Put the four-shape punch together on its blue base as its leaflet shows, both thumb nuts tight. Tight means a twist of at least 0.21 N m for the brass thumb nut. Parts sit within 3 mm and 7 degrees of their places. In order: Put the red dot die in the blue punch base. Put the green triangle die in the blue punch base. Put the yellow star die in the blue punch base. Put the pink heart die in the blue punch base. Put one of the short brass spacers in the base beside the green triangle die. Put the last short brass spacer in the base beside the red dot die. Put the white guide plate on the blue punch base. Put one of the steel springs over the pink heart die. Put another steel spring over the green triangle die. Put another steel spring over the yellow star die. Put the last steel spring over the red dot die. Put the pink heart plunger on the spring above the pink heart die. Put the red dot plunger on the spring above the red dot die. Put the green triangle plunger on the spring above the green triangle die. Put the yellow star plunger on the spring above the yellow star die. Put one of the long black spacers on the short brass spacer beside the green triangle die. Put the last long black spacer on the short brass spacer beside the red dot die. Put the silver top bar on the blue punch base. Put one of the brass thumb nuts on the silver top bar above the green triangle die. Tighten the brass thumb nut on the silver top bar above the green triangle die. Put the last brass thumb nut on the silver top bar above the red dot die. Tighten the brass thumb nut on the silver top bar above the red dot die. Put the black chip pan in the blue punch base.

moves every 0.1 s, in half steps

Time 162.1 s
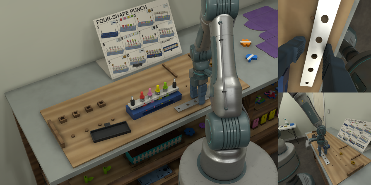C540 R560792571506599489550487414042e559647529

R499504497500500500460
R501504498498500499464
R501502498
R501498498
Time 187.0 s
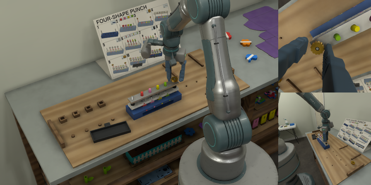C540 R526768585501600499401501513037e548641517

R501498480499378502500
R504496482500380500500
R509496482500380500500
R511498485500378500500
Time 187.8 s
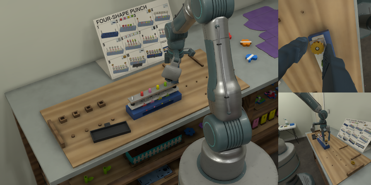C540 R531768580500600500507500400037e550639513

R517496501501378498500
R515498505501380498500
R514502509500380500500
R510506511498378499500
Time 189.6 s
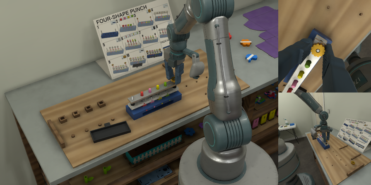C540 R533770582501600500566499425028e550640515

R487498490499622502500
R486498493499622502500
R485498495501620503500
R485498499501620503500
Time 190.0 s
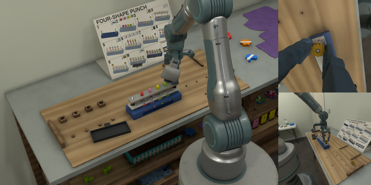C540 R530770581501600499483499401028e549640515

R486498502502622501500
R487498505502622501500
R489498508502620501500
R491498509502620501500
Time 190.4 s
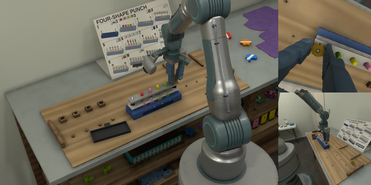C540 R528770582501600498419500442028e548641517

R495498511502620501500
R498498513502622501500
R501498512503622499500
R506498512503620499500
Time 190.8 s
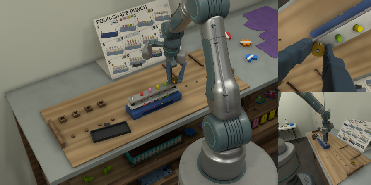C540 R527770585500600498407501537028e548642518

R508498511503620499500
R512498508503622499500
R513498506501622498500
R514498502501620498500
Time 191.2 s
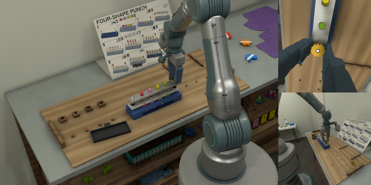C540 R529770588499600499470501595028e549642520

R515498501501620498500
R515498496501620498500
R514498493501620498500
R514498489501620498500
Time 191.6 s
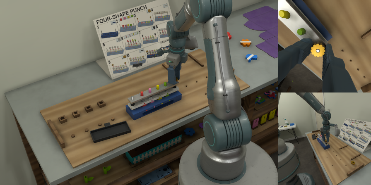C540 R532770588499600500544501590028e550642519

R512498488499614497500
R507498490498572499500
R503498495498526499500
hold
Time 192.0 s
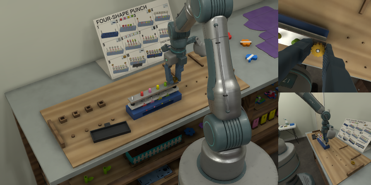C540 R533770586500600499584500554028e551641518

R502498496500500500500
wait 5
R501498498
R501498498500500500510
R501498498500500500509
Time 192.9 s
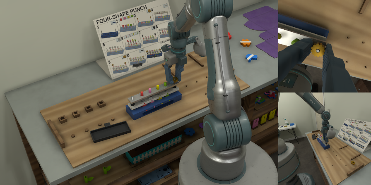C540 R533770586500600500585500553028e551641518

hold
hold
R499496497500496500500
R497492501500460500500
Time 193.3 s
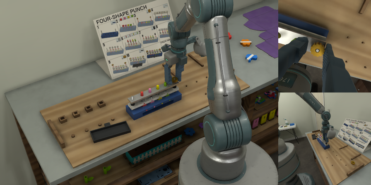C540 R533770586500600499583500556037e551642518

R494488508500414500500
R489488508500386500500
R485488504500378500500
R482490500502378501500
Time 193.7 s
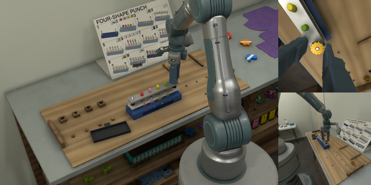C540 R531768588500600499516501599037e550642519

R483494499502380501500
R483498494500380500500
R485498490500378500500
R487498485500378500500
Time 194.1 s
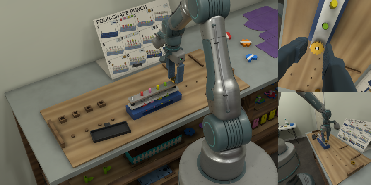C540 R528768588501600499433501575037e548642518

R491498482500380500500
R493498481500380500500
R495496482499378502500
R498496481499378502500
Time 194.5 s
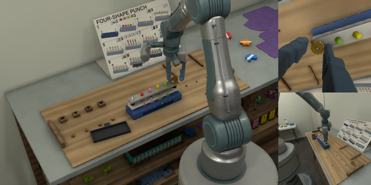C540 R526768584500600499400500496037e548641516

R503498479500380500500
R507498481498380499500
R510496485498378499500
R515498487500378500500
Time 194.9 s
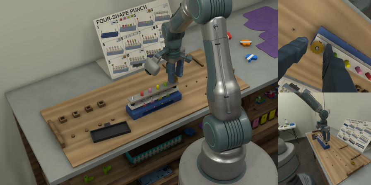C540 R528768581501600499440500420037e549640514

R517498488500380500500
R517496493500380500500
R517498497501378498500
R517498501501378498500
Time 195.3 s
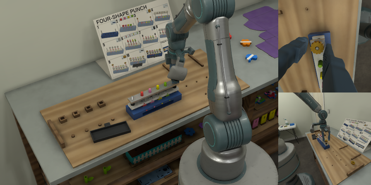C540 R531768580500600500513500401037e550639513

R515498505499380497500
R514500509498380499500
R513506510500378500500
R507506512500378500500
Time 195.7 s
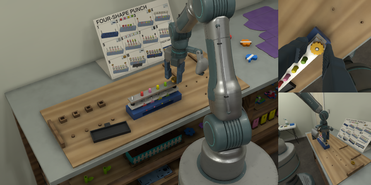C540 R534769582500600499585499448037e551640515

R502506514501382498463
R498504508503418499500
hold
R502498496500494500500
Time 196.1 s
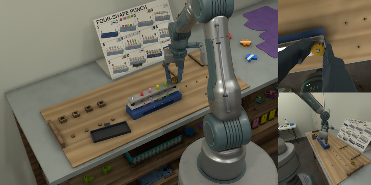C540 R534770585500600500600500504028e551641517

hold
hold
R500498491502552501500
R498498486502600501500
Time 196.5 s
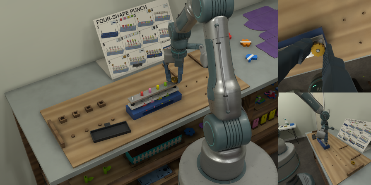C540 R534770584501600500598499480028e551641517

R494498484500622500500
R492498485499620502500
R489498486499620502500
R487498490499620502500
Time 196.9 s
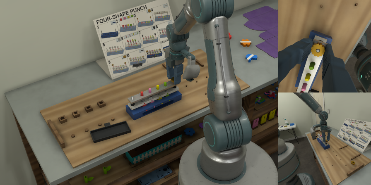C540 R532770581501600500547499412028e550640515

R486498493499622502500
R485498495501622503500
R485498499501620503500
R486498502501620503500
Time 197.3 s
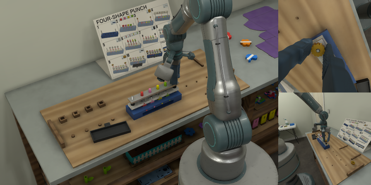C540 R529770581501600499462499408028e549640515

R487498505502622501500
R489498508502622501500
R491498509502620501500
R495498511502620501500
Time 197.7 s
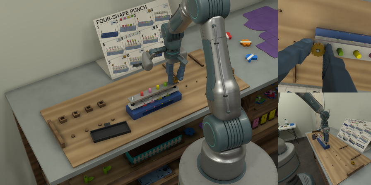C540 R527770583501600498404500471028e548641517

R498498513503620499500
R501498512503622499500
R506498512503622499500
R508498511503620499500
